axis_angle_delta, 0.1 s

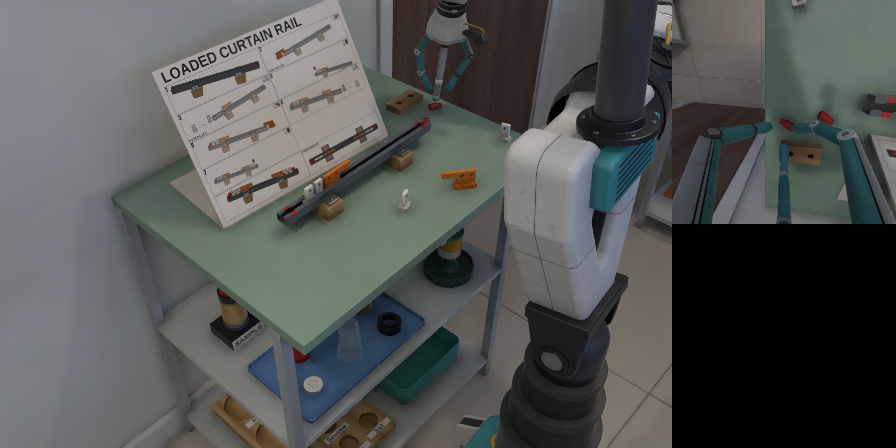R 536 -446 49, 16 -10 -98, 51 86 0, 32, tips 0 -27 200, 18 10 200, -17 10 200. Camera -194 716 864, 50 -56 -66, -77 -64 -4

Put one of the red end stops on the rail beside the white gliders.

position: 0.1 0.1 -2.7; rotation: 0.39 -0.54 -0.75 0.5; gripper: 3.2; thumb: 0.0 0.0 0.0; index: 0.0 0.0 0.0; middle: 0.0 0.0 0.0
